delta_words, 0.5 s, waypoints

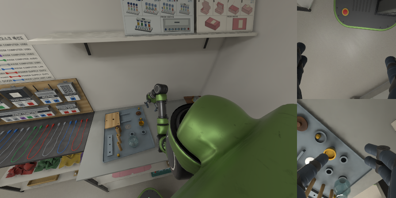R 29 617 598, 4 100 4, 90 -1 -44, 60, tips 0 -39 146, 12 38 147, -12 37 146. L -183 874 -217, -9 99 8, 72 12 -68, 126, tips 0 75 145, 12 -74 147, -12 -74 147. Base. Head -47 41. Camera 1616, 0 65 76, 100 0 0

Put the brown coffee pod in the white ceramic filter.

R left 194 down 44 near 53 tipnear 2 ccw 14 tipleft 1 open 1t500500500i500500500m500500500 L right 0 tipaway 0 B500500500
